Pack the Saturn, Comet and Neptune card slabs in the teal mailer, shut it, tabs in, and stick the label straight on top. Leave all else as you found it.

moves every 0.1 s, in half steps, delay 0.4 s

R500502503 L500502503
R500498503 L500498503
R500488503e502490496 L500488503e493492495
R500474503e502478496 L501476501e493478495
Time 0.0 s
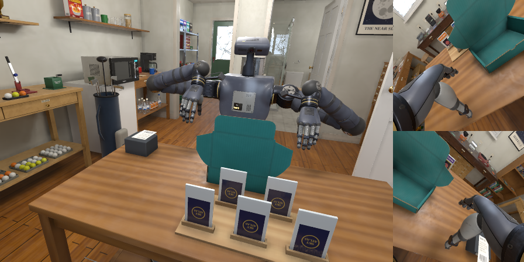C520 R501565478500600500465500407096t515488623i521606624m504606625r487607622l472604602e447541547 L608579452500600500536500593096t515512623i521394624m504394625r488393622l472396602e685572488

R500464503e502466496 L501464504e495468494
R500456503e503462494 L501454504e491466490
R500452503e503458494 L500450503e489462488
R500458503e503462494 L501456501e490464493
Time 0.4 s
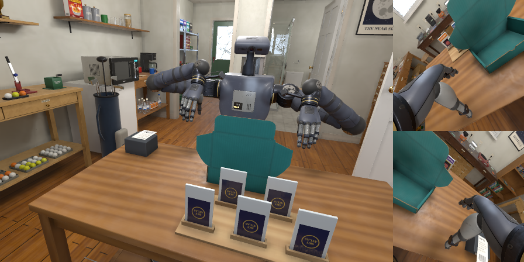C520 R501562478500600500465500406096t515488623i521606624m504606625r487607622l472604602e447538547 L608576452500600500536500593096t515512623i521394624m504394625r488393622l472396602e685569488

R500458503e503462494 L500458503e492464494
R503458503e502460496 L500458503e493462495
R503456503e502458496 L500456503e492460494
R500456503e502460496 L501456501e495460494
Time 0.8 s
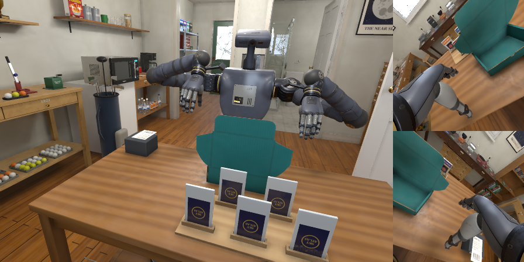C520 R501553478500600500464500407096t515488623i521606624m504606625r487607622l472604602e447531547 L608567452500600500536500593096t515512623i521394624m504394625r488393622l472396602e685563487

R500460503e502464496 L500460503e495462494
R500462503e502466496 L500462503e493466495
R500460503e502462496 L500460503e492464494
R500460503e502460496 L500460503e493464495
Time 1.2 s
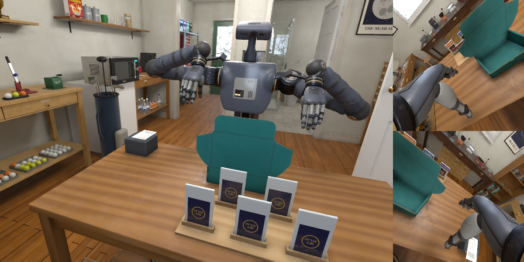C520 R501542478500600500465500406096t515488623i521606624m504606625r487607622l472604602e447519547 L608556452500600500536500593096t515512623i521394624m504394625r488393622l472396602e685551487

R500458503e502460496 L501458504e493462495
R500458503e502460496 L501456504e493460495
R500458503e502460496 L501458501e493460495
R501464504e500462497 L501466501e496462498
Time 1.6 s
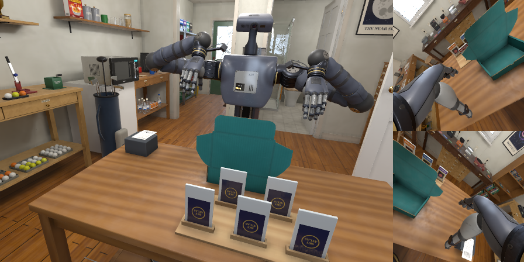C520 R501533478500600500465500407096t515488623i521606624m504606625r487607622l472604602e447510547 L608547452500600500536500593096t515512623i521394624m504394625r488393622l472396602e685542487

R501476504e500472497 L500476503e497472500
R500490503 L501488504
hold
hold
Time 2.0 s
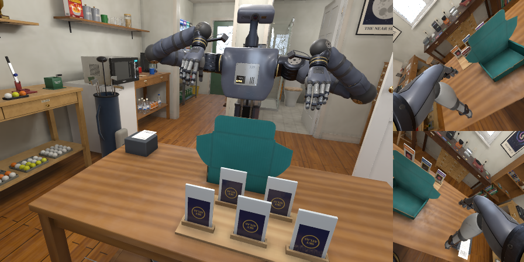C520 R501524478500600500465500406096t515488623i521606624m504606625r487607622l472604602e447501547 L608538452500600500536500593096t515512623i521394624m504394625r488393622l472396602e685532488

hold
hold
hold
Lm500503500
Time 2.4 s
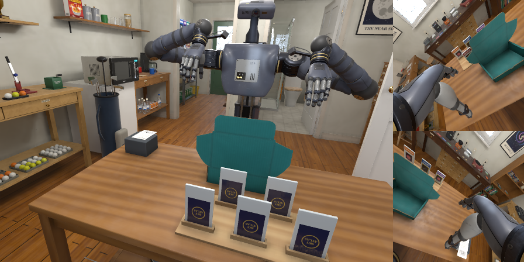C520 R501523478500600500464500407096t515488623i521606624m504606625r487607622l472604602e447499548 L608537452500600500536500593096t515512623i521394624m504394625r488393622l472396602e686530488

Li498500500m500520498r500513502l500503502
Li496500500m500547483r500540494l502524507
Li495500500m502556459r502562468l506556494
Lm502541454r502553450l507562465
Li498500500m502517466r502526453l504540454
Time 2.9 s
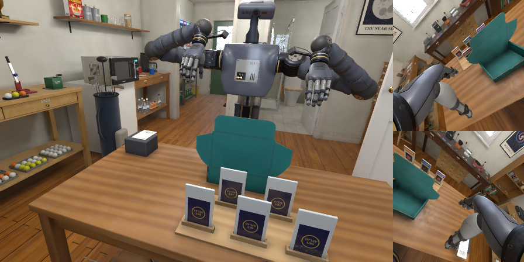C520 R501523478500600500465500407096t515488623i521606624m504606625r487607622l472604602e447499548 L608537452500600500536500593096t515512623i521394624m504399625r488395622l472396602e686530488

Lr501505473l502511463
Lm500501495l501500487
hold
Rm500497500 Lr500500498l501500498
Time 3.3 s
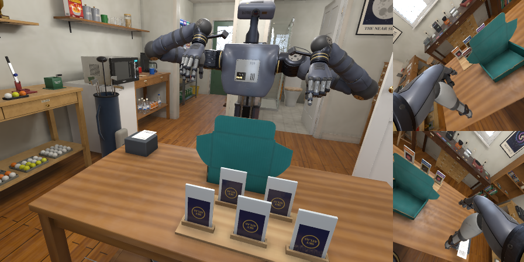C520 R501523478500600500465500407096t515488623i521606624m504606625r487607622l472604602e447499548 L608537452500600500536500593071t515512623i516396624m506455583r489459584l478459586e686530488

Ri498500500m500480498r500487501l500497502 Ll500499497
Ri496500500m501453483r500460494l502476507 Lr500500499
Ri495500500m502443459r502439468l506444494
Ri496500500m502459454r503448450l507438465
Rm501483466r502474452l505460454
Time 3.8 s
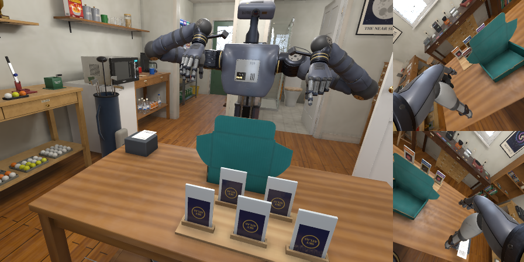C520 R501523478500600500465500407096t515488623i521606624m504605625r487606622l472604602e447499548 L608537452500600500536500593071t515512623i516395624m506457574r490460567l479462562e686530488

Rm501497485r501494473l502489463
Rl500500487
Rl501500497
Rr500500499l501500498
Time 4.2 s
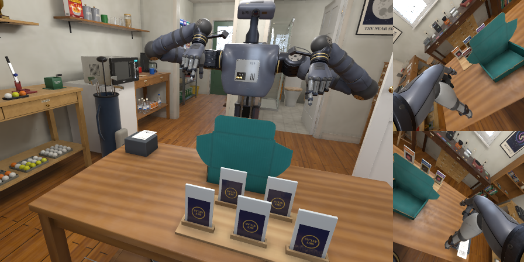C520 R501523478500600500464500407072t515488623i516605624m506545583r490542584l478541586e447499548 L608537452500600500536500593071t515512623i516395624m506457574r490460566l479461560e686530488

R503504506500494497500l500501497
R502510509500488494500e496526504
R501514513500482492500e493542510
R501518518500476492500e489548518
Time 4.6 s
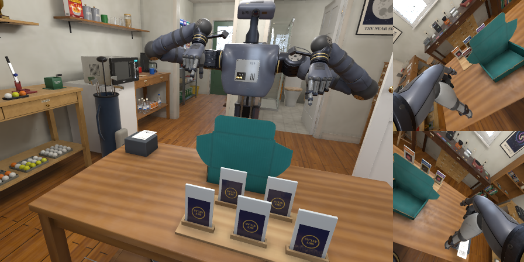C520 R501523478500600500465500407072t515488623i515605624m506544575r490540567l479538562e447499548 L608537452500600500536500593071t515512623i516395624m506457574r490460566l479461560e686530488

R499520523499472490500e486552529 Le489508491
R496520522495470488500e487558536 L500500503
R492520527493468490500e487560545
R486518529490466493500e489560551
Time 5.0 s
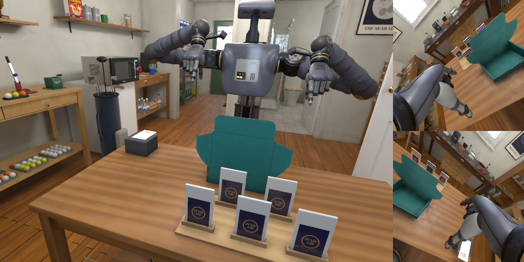C520 R502525480504600501474502403072t515488623i515605624m506544575r490540566l478539560e445506551 L608537452500600500536500593071t515512623i516395624m506457574r490460566l479461560e686530488

R483514529486468497500e489550559
R482512530483472499500e492542562
R479510530483474502500e496538558
R480508529484476504500e498532554
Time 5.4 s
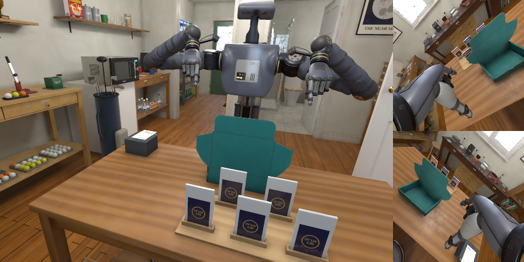C520 R501529484511599499498499400072t515488623i515605624m506544575r490540566l478539560e442518562 L608537452500600500536500593071t515512623i516395624m506457574r490460566l479461560e685530488

R482506525484480506500e499522547
R484504521486484508500e501514537
R488502516490488507500e502512523
R491502514494490505500e501510513
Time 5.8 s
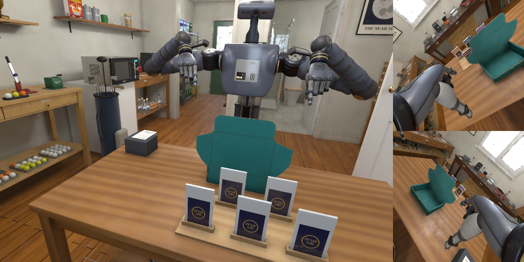C520 R497531490511599490519487403072t515488623i515605624m506544575r490540566l478539560e440525576 L608537452500600500536500593071t515512623i516395624m506457574r490460566l479461560e685530488

R495502510496494504500e501508501
hold
hold
hold
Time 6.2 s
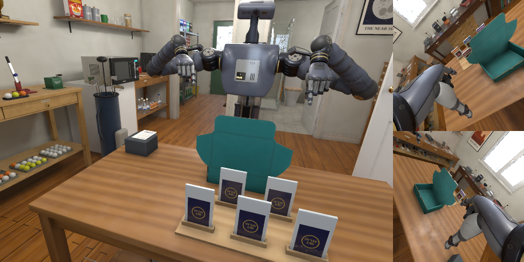C520 R494532493508598482531480407072t515488623i515605624m506544575r490540566l478539560e440526585 L608537452500600500536500593071t515512623i516395624m506457574r490460566l479461560e685530488

hold
hold
R500502506
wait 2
R498502504
hold
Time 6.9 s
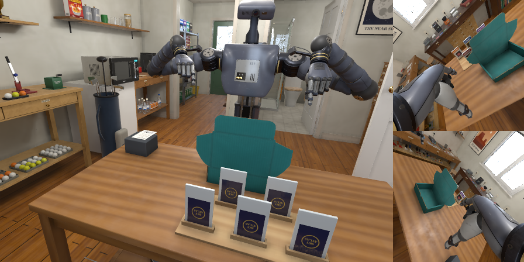C520 R493532494507598480532479408072t515488623i515605624m506544575r490540566l478539560e440525586 L608537452500600500536500593071t515512623i516395624m506457574r490460566l479461560e685530488

Lt500499500i500501500
L497500506499504501500t500495502i500505502m500500499r500500499l500500499
L491500505497510503500t500499500i499500500m501500500r501500500l500500499
L484498509496520504500i500499500r500500501l501500500
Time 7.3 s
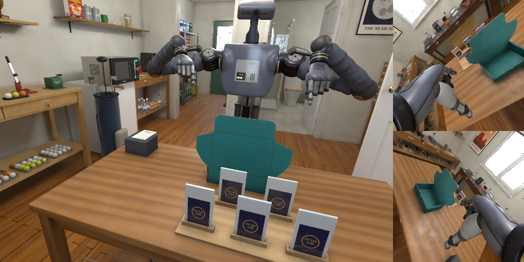C520 R493532494507598480532479408072t515488623i515605624m506544575r490540566l478539560e440525586 L608537452500600500536500593071t515512623i516395624m506457574r490460566l479461560e685531488

L477494510494528505500r500500501l500500501
L473492512493530507500t500501500
L470492514491532508500m499500500
L470494514491534508500
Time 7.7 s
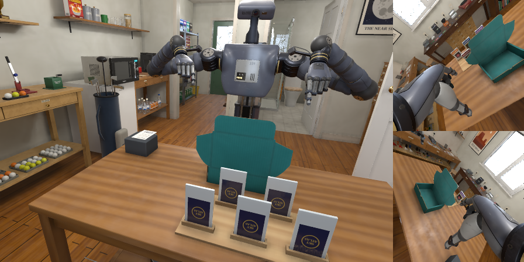C520 R493532494507598480532479408072t515488623i515605624m506544575r490540566l478539560e440525586 L607536452499600499541501591067t515509624i515396624m506457574r490460566l479461559e686531489

L470494514493534507500
L470494514493534507500
L471492513491534508500
L473492512491532508500
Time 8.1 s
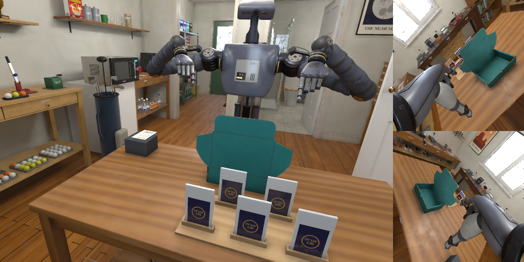C520 R493532494507598480532479408072t515488623i515605624m506544575r490540566l478539560e440525586 L600535454493600494560509579070t515511623i516395624m506457574r490460566l478461560e686532490

L475494512493528507500
L481496509496522504500
L487498507497514503500
hold
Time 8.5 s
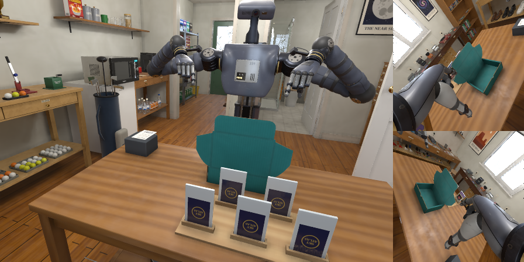C520 R493532494507598480532479408072t515488623i515605624m506544575r490540566l478539560e440525586 L593533456486599491578516561070t515511623i516395624m506457574r490460566l478461560e684535489

L498500504499502501500
hold
hold
hold
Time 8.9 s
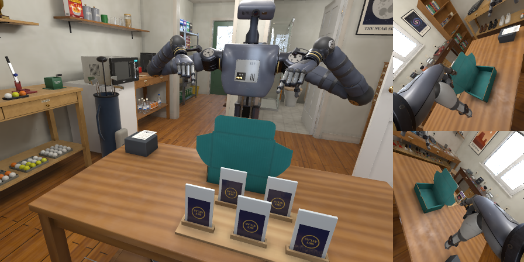C520 R493532494507598480532479408072t515488623i515605624m506544575r490540566l478539560e440525586 L589532458482598490585520548070t515511623i516395624m506457574r490460566l478461560e683537488

hold
L501502504
L503504506
hold
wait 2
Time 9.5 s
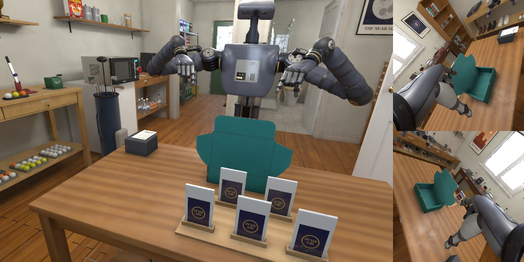C520 R493532494507598480532479408072t515488623i515605624m506544575r490540566l478539560e440525586 L589532458482598490585521548070t515511623i516395624m506457574r490460566l478461560e683537488

B500500503
B501500513
B502500527
L504502502 B502500541
R503500500 B503500553
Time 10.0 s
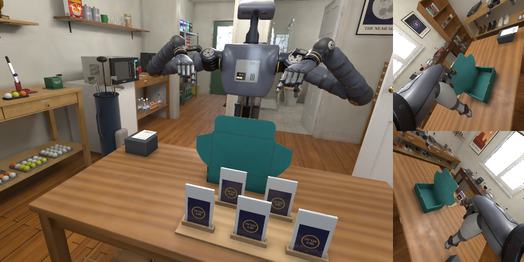C520 R493532494507598480532479408072t515488623i515605624m506544575r490540566l478539560e440525586 L589532458482598490585521548070t515511623i516395624m506457574r490460566l478461560e683537489

R504500502 L506500503 B504500563
B504500569
B504500573
B505500575
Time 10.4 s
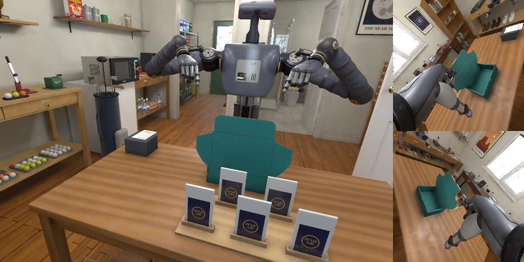C520 R501532486509598481541479411072t515488623i515605624m506544575r490540566l478539560e440525569 L600532459483598488580521556069t515511623i516395624m506457574r490460566l478461560e693537500

R502502496 B505500574
B504500569
B503500562
B503500552
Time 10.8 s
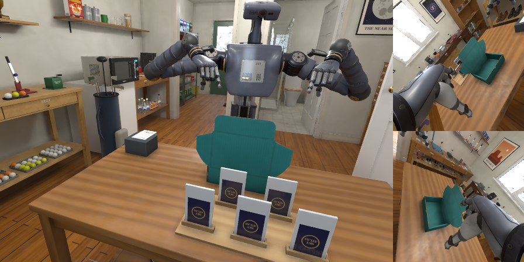C520 R522532470513598483558479421072t515488623i515605624m506544575r490540566l478539560e446527535 L624532464486598485567521571070t515511623i516395624m506457574r490460566l478461560e706537523

B503500541
R496502498 B502500527
L497500500 B501500513
R496498504 L496500501 B503500498
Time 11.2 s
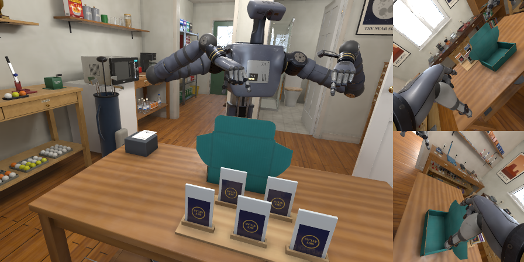C520 R545532459515598486573479435072t515488623i515605624m506544575r490540566l478539560e456527509 L646532474489598482551521583070t515511623i516395624m506457574r490460566l478461560e713537547

B508500483
B515500467
L499502493 B522499453
R497504494 L499502493 B528499442
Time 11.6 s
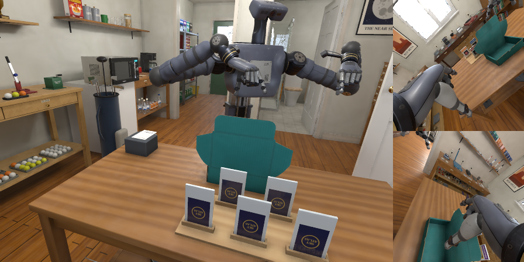C520 R553532456516598487577479440072t515488623i515605624m506544575r490540566l478539560e459526503 L653532478490598481546521587070t515511623i516395624m506457574r490460566l478461560e715537552

L497500494 B533498434
R497500500 B535498429
B535498427
R497500500 B534498430
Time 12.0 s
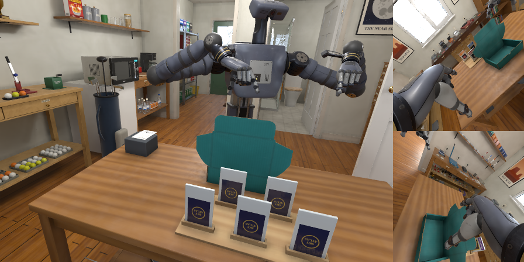C520 R541532453515598485570479432072t515488623i515605624m506544575r490540566l478539560e452526511 L643532463488598482555521581070t515511623i516395624m506457574r490460566l478461560e712538526

B532498434
B528498443
B523499455
R503498503 L501498504 B516499469
